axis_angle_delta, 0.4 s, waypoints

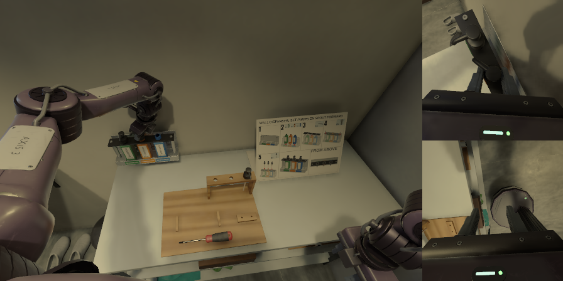R 326 -277 231, 2 -4 -100, -92 -38 0, 50. L 603 473 224, 6 47 -88, 99 -13 0, 31. Base. Head 16 47. Camera 133 22 810, 65 19 -73, 28 -96 0

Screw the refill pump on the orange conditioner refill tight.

right position: 0.0 0.0 0.0
left position: -0.2 0.1 0.0; rotation: 0.00 0.01 -1.00 35.0; gripper: 2.7
